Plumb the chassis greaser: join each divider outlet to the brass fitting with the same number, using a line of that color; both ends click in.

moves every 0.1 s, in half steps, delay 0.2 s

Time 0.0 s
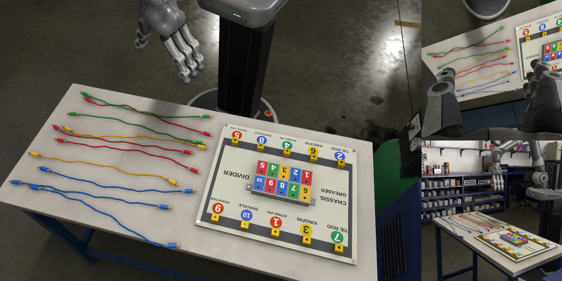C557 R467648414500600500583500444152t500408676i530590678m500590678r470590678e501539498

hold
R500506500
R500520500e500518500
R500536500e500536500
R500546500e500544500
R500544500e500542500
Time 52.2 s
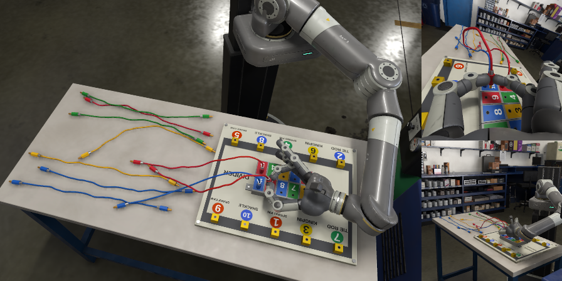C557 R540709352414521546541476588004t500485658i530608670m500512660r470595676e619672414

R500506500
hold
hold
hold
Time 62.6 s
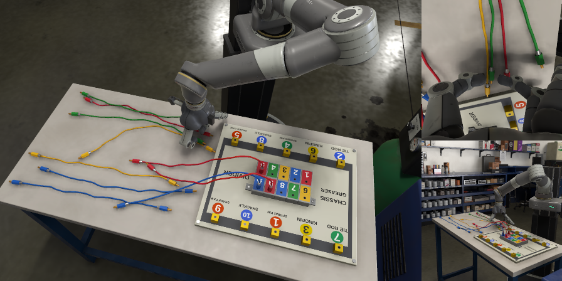C557 R487728403500600501555499583022t500476658i530625657m500522660r470623658e572612388

R512506521500500500500
R515506525504500498500
R512506517506500495500m500504503
R507508509506500495500m500505504
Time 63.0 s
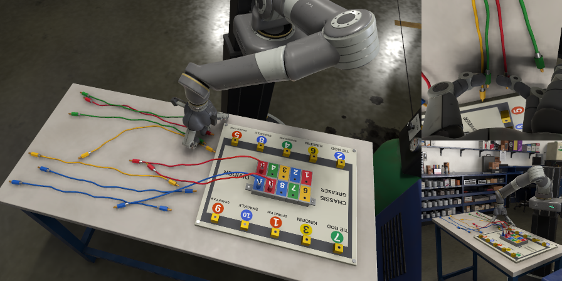C557 R489730408501600502555497584018t500476658i530625657m500518657r470623658e573613388

R504508504504500498500m500506504
Rt500504500m500501504
Rt500506500m500499503
Rm500499503
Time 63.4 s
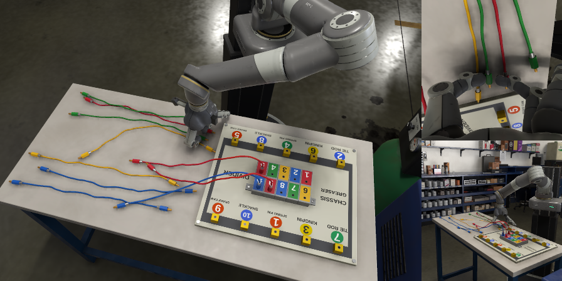C557 R490730408503600505555494584015t500477658i530625657m500516657r470623658e572613387

Rt500505500m500499503
Rt500504500m500499503
Rt500504500m500504504
Rt500501499m500502502r500501499
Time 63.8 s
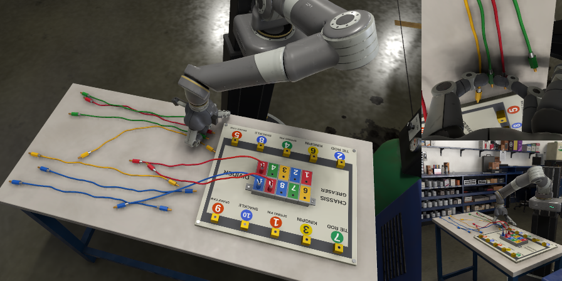C557 R490730408503600505555494583006t500483658i530625657m500512657r470623658e572613387

Rt500503498i500496503m500498501r500499501
Rt500505497i500493506m500494499r500495504
Rt500506496i500493506m500493498r500491507
Rt500506496i500492506r500491507
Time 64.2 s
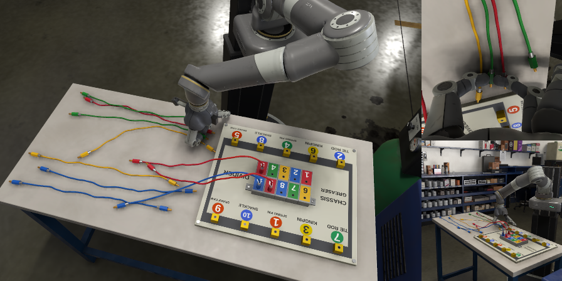C557 R490730408503600505555494583005t500483658i530622659m500512657r470621660e572613387

R500500502i500492506r500492506
R500492502i500492506r500492505
R500480500i500492505r500492505
R500472500t500507496i500492505m500493498r500492505
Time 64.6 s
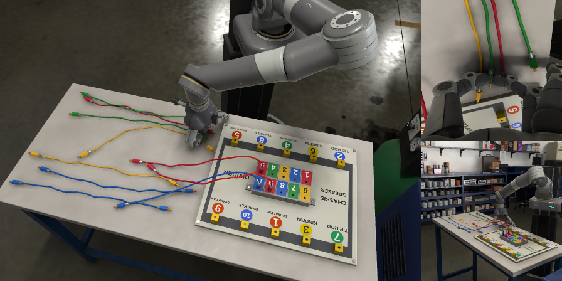C557 R490730409503600505555494584005t500483659i530612667m500512657r470611668e573613388

R500472500i500492505r500492505
R500478500i500492505m500492497r500493504
R500486500i500492504r500496502
hold
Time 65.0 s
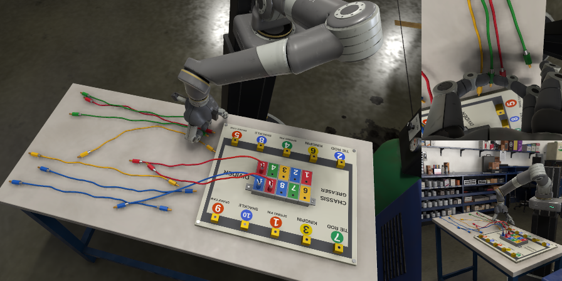C557 R490724408503600505555495584005t500484658i530603673m500513659r470601674e574608389

R500500500r500498501
Ri500497501r500498501
R500498500t500508495i500499500m500489494r500499500
R500484498500498500500t500513492i500502499m500481489r500501499
R501468494502494502500t500516490i500502499m500476485r500500499
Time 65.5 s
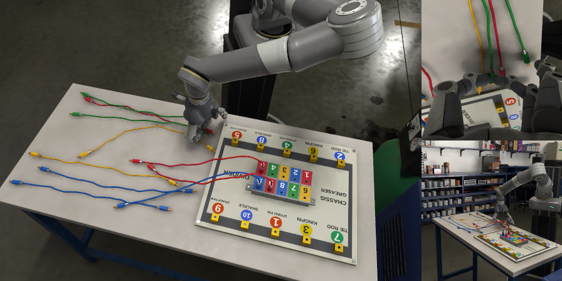C557 R490723408503600505555495584005t500484658i530596676m500513659r470598675e574608390

R505446487507488511500t500516489i500500501m500476484r500498501
R510430481514482519500t500518488i500498501m500476485r500497501
R517426472519478528500t500520486m500480489e614504551
R519430468522476534500t500517489m500484492r500498501
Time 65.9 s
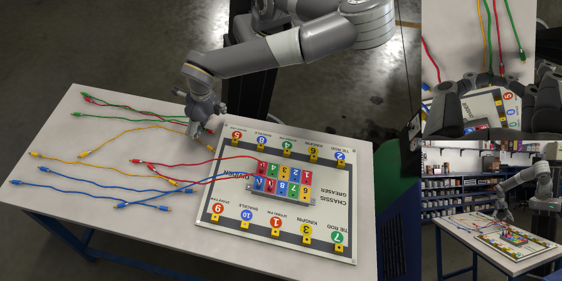C557 R491712406495599510548494588000t500486658i530597676m500504654r470597675e585604395

R522436462520474538500t500516490i500499500
R530442455520474542500m500483491
R535444452521472546500t500516489m500482490
R543450451519470550500t500517489
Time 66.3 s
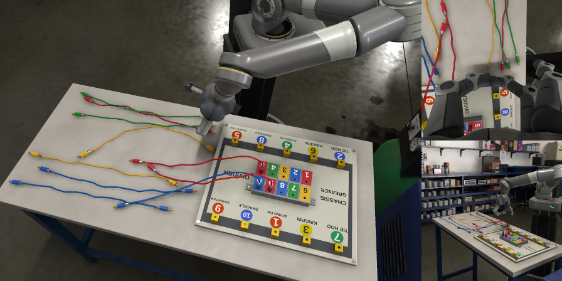C557 R496696397460589521530491595000t500487658i530595676m500505655r470595676e613614409

R535468464512478539500m500481490
R517488486506490518500t500514490i500493503m500485492r500493503
Rt500510493i500491503m500490496r500491504
R496502500500500500500t500506495i500491503m500495499r500491503
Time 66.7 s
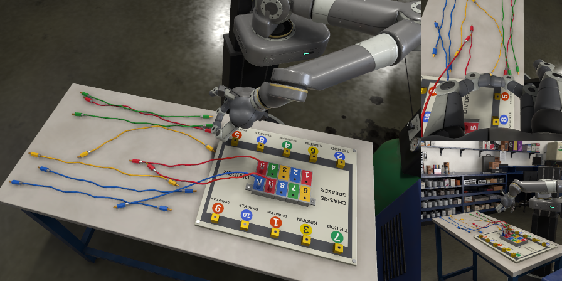C557 R501689391439576521519489597000t500488659i530592677m500505656r470592677e630631423

Rt500502497i500491503m500501502r500491503
Rt500501498i500499501m500504503r500498500
R499496512t500498498i500509497m500507503r500509496
R501492526t500492499i500522490m500513503r500522490
